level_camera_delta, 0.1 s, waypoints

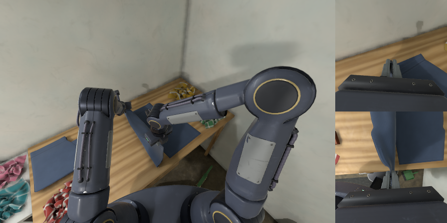R -39 573 298, -5 100 7, 79 0 61, 4. L -296 670 638, -13 66 74, 99 0 17, 6. Base. Head -6 49. Camera 1597, 0 76 65, 100 -1 0

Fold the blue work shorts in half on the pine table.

R489500494500504501498 L486500492499506500501 B504494495 E498500
